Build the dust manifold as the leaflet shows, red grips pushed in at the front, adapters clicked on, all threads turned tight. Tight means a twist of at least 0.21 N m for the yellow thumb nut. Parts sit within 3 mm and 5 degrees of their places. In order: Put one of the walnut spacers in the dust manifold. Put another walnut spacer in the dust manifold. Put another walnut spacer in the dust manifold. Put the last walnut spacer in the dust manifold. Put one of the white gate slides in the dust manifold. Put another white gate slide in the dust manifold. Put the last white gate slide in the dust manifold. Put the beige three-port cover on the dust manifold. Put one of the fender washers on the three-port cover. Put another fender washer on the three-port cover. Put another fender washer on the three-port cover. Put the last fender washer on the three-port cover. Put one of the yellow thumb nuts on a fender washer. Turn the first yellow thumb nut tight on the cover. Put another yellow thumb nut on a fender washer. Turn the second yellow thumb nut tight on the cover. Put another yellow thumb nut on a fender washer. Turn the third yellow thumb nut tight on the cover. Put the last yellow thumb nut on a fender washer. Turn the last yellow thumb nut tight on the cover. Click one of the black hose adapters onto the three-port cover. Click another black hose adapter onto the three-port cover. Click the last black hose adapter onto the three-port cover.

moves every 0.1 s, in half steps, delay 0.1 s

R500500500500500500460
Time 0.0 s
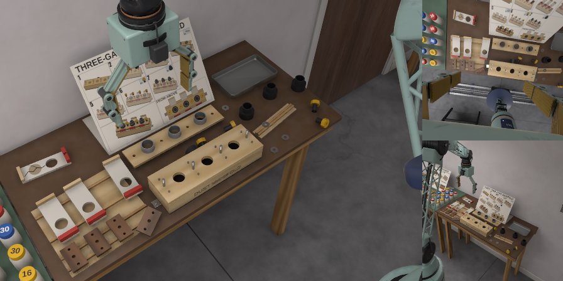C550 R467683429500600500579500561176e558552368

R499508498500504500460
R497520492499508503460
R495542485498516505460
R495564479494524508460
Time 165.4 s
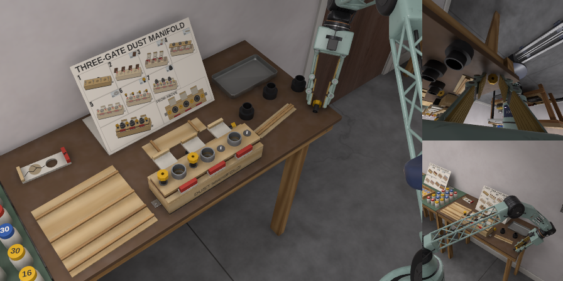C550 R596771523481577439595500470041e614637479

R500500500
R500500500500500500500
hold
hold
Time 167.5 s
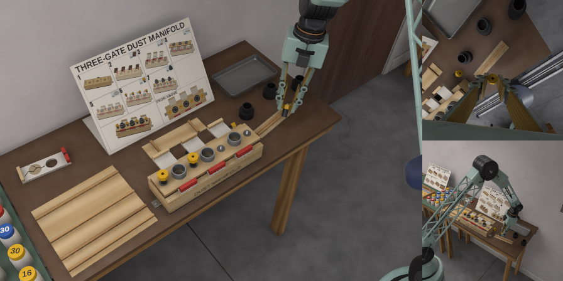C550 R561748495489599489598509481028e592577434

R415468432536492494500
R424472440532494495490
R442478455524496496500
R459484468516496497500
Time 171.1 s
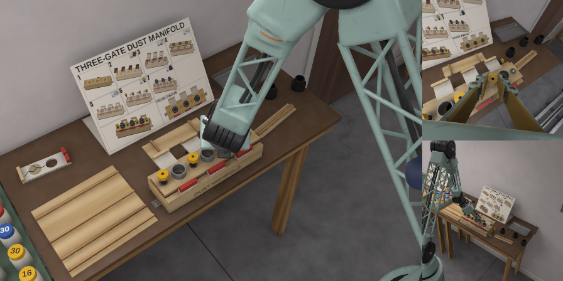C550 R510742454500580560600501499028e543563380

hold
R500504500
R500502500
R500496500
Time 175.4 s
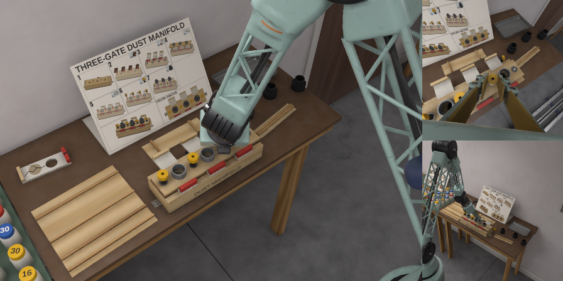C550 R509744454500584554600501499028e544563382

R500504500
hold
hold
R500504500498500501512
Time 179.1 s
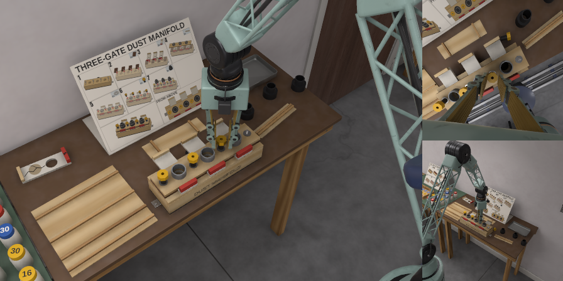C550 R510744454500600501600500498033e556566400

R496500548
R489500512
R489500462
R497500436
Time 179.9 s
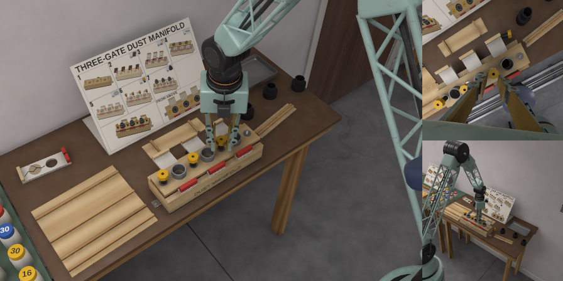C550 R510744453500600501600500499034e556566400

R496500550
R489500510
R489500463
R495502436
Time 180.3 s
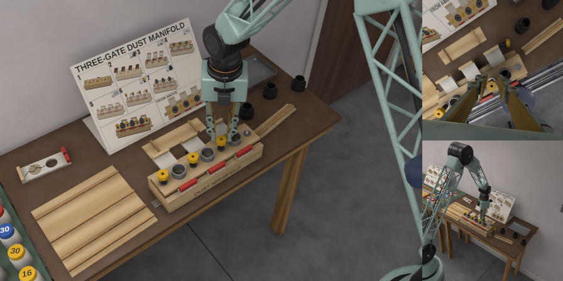C550 R509744460500600499600500498034e556567402

R504500450
R511498488
R511500538
R506500566
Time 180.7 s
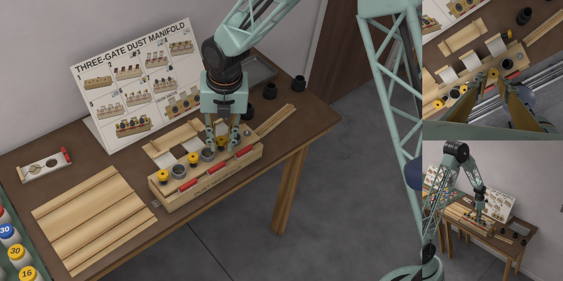C550 R510744453500600501600500499034e556566400

R496500550
R491500510
R489500462
R495500436
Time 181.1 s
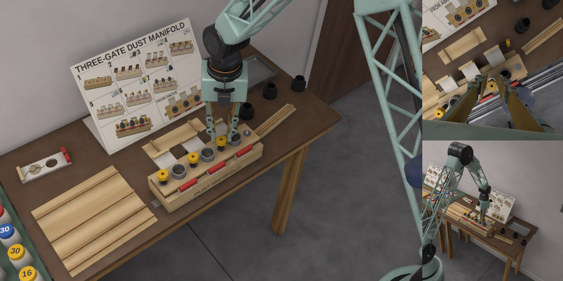C550 R509744460500600499600500498034e556567402

R504500452
R511500490
R511500537
R505500564
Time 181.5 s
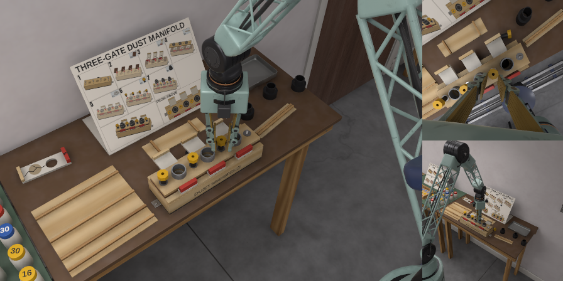C550 R510745453500600501600500499034e556566400

R496500550
R489498512
R489498463
R497500436
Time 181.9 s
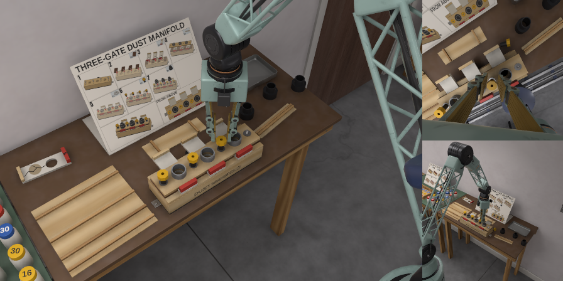C550 R509744460500600499600500498034e556567402

R503500448
R511500490
R511500538
R503500564
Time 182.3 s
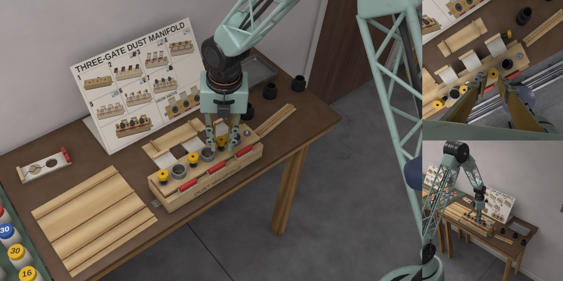C550 R510744453500600501600500499034e556566400

R496502550
R489500512
R491500463
R497500436
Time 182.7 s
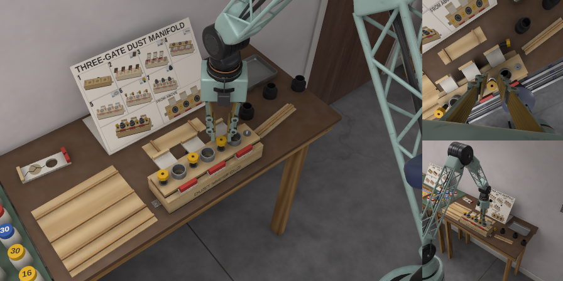C550 R509744460500600499600500498034e556567402

R504500450
R511500488
R511500537
R503500564
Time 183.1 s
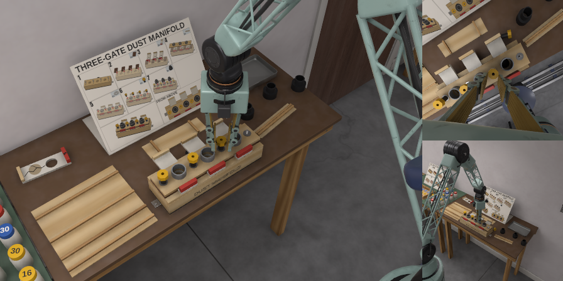C550 R510744453500600501600500499034e556566400

R496500550
R489500510
R491498463
R497500436
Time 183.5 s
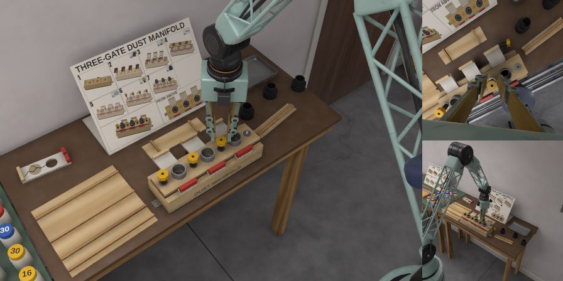C550 R509744460500600499600500498033e556567402

R504500450
R511500490
R509500539
R503500564
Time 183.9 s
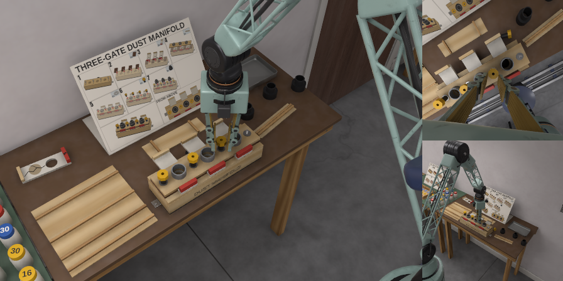C550 R510744453500600501600500499034e556566400

R496502550
R491500510
R489500462
R494500434
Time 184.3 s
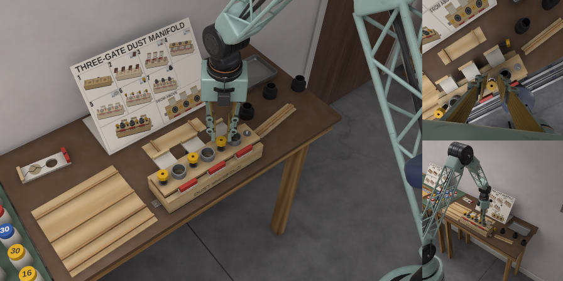C550 R509744460500600499600500498034e556567402

R504500450
R511500488
R511500537
R505500564
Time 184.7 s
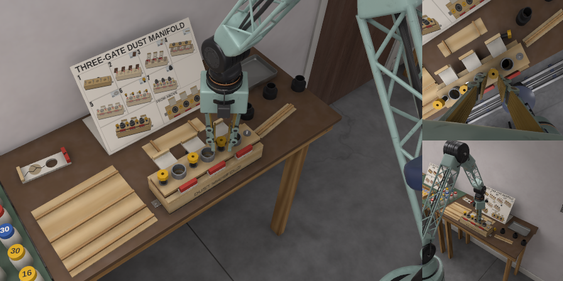C550 R510744453500600501600500499033e556566400

R496500550
R489500512
R489500463
R495502438
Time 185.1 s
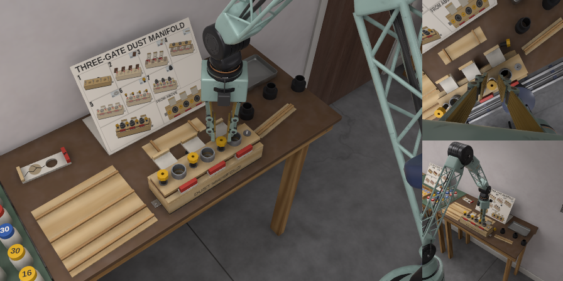C550 R509744460500600499600500498034e556567402

R499500466
R504500511
R503500527
hold
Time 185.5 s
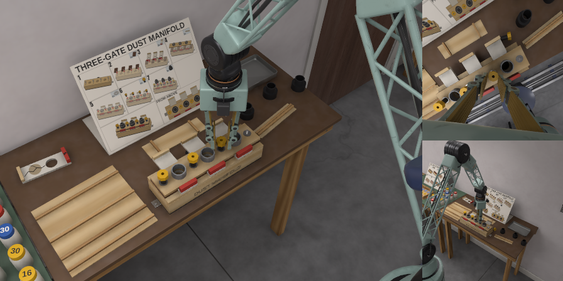C550 R509745456500600501600500498033e556566401

hold
hold
R500500500500522500500
R500498500500542500489
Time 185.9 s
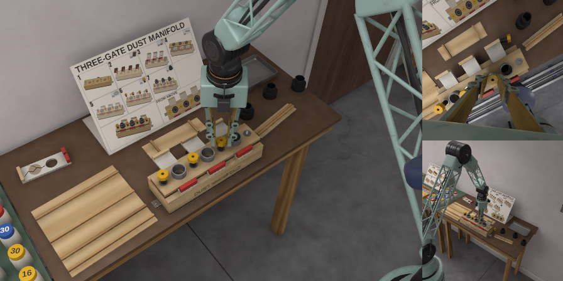C550 R509745456500600500600500497033e556567401

R500500500500532500500
R500500500500512500500
hold
hold
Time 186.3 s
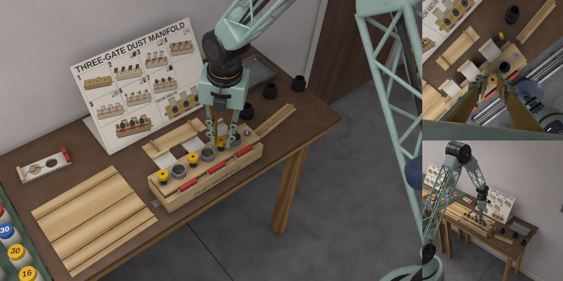C550 R509744456500600500598500478029e556567401

hold
R500500500500504500500
R500500500500522500490
R500500500500544500500
R500500500500554500500
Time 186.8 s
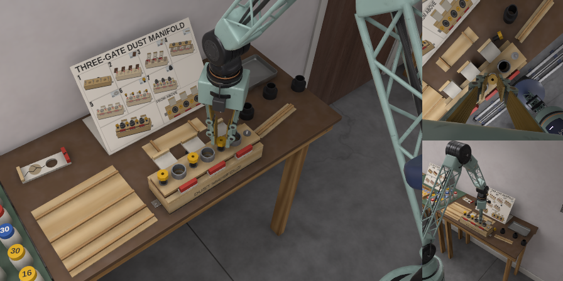C550 R509744456500600500594500467028e556566401

R500500500500552500500
R500500500500532500500
hold
hold
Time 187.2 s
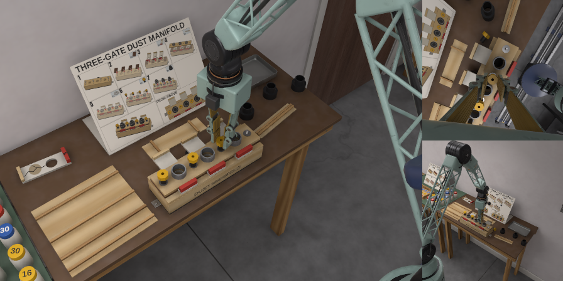C550 R509744456500600500580500441028e556566401

R500500500500530500500
R500500500500558500500
R500500500500570500500
R500500500500570500500
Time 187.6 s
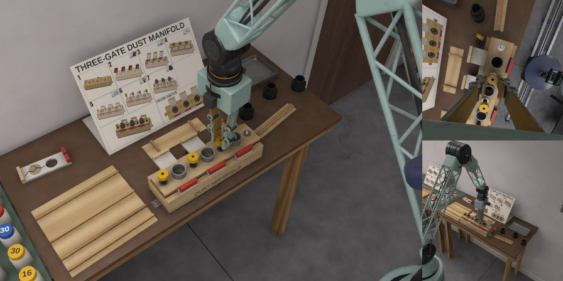C550 R509744456500600500561500421028e556566401

R500500500500570500500
R500500500500566500500
R500500500500542500500
R498500501500518500500
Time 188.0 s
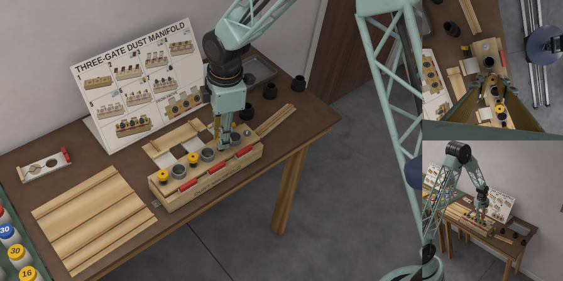C550 R509744456500600500519500402028e556566401

hold
hold
R500500500500522500500
R500500500500542500500
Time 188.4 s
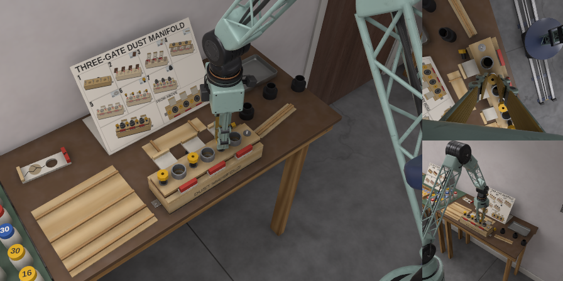C550 R509744456500600500515500401028e556566401

R500500500500552500500
R500500500500548500500
R500500500500532500500
hold
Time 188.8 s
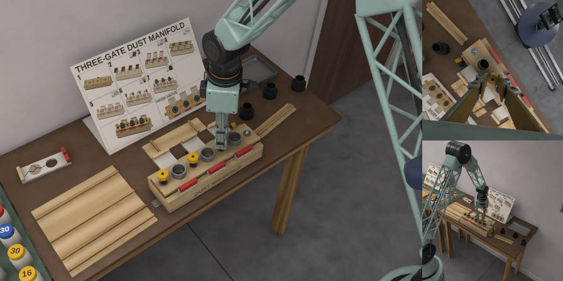C550 R509744456500600500483500401030e556566401

hold
R501500502500504500511
hold
hold
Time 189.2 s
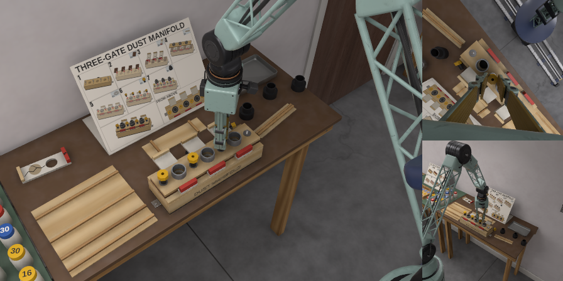C550 R509744456500600500481500402030e556566401

hold
hold
hold
hold
R499492498
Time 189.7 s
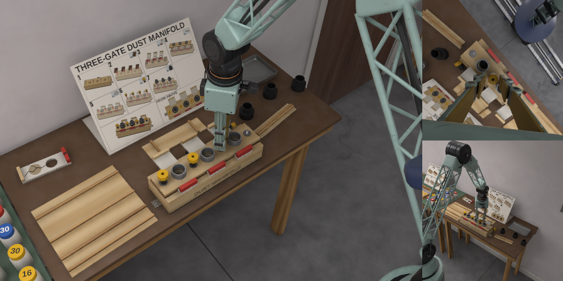C550 R510744456500600500480500402041e556567401

R500480500
R501460504500498500500
R503450509498496501496
R507462527492492501500
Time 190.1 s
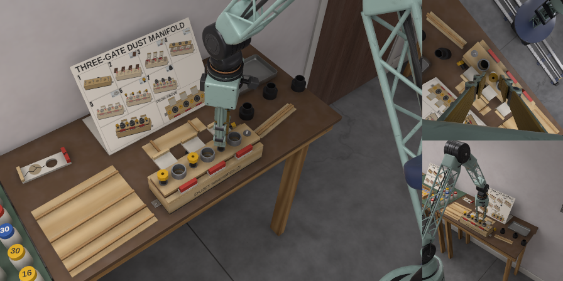C550 R510737457500600500481500402039e560563398

R513486549486488503500
R520522571480482503500
R526540582477478506500
R527554590477478508500
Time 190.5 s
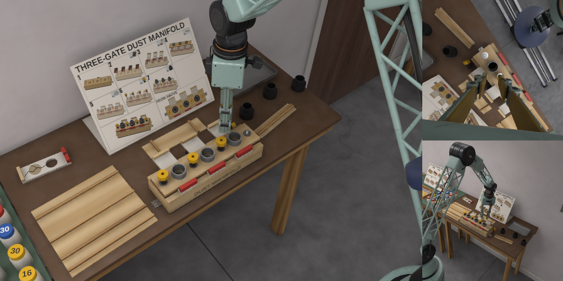C550 R513737468499599489491489401037e561567406

R529556589478478510500
R529554589478478510500
R526554588479478512500
R523556579482480510500
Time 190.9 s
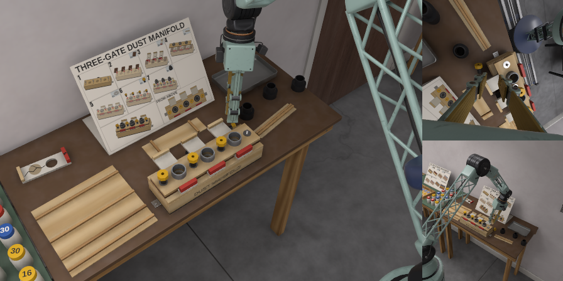C550 R519749489495595469511469405037e563590437

R520556565486484509500
R513546542492490507500
R508532523498496505500
R503516508
